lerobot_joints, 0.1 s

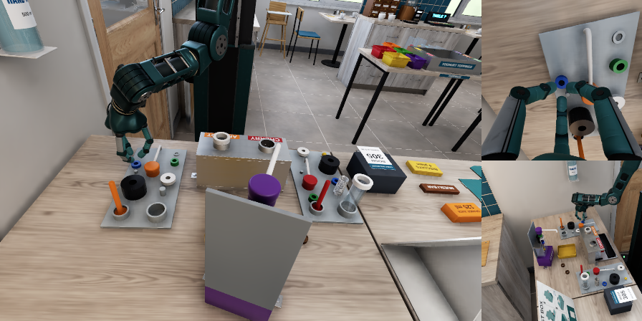R joints 38 12 76 -40 -93 -83, 314 -275 53, 0 0 -100, 71 71 -1, 19, tips 0 -19 153, 15 9 152, -15 9 152. Torso joints 802. Base. Camera 898 -80 505, -77 15 -62, 12 99 10
{"j1.pos": 38.2, "j2.pos": 11.5, "j3.pos": 76.2, "j4.pos": -40.1, "j5.pos": -92.8, "j6.pos": -83.2, "grip.pos": 13, "thumb_x.pos": 0.0, "thumb_y.pos": -18.6, "thumb_z.pos": 152.7, "index_x.pos": 15.0, "index_y.pos": 8.6, "index_z.pos": 152.3, "middle_x.pos": -15.4, "middle_y.pos": 8.9, "middle_z.pos": 152.4, "t1.pos": 802.1, "forward.pos": 0.0, "left.pos": 0.0, "turn_left.pos": 0.0}

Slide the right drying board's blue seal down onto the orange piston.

{"j1.pos": 38.3, "j2.pos": 11.6, "j3.pos": 76.1, "j4.pos": -39.9, "j5.pos": -92.9, "j6.pos": -83.0, "grip.pos": 23, "thumb_x.pos": 0.0, "thumb_y.pos": -24.7, "thumb_z.pos": 152.6, "index_x.pos": 21.7, "index_y.pos": 12.6, "index_z.pos": 152.5, "middle_x.pos": -21.2, "middle_y.pos": 12.9, "middle_z.pos": 152.5, "t1.pos": 802.1, "forward.pos": 0.0, "left.pos": 0.0, "turn_left.pos": 0.0}
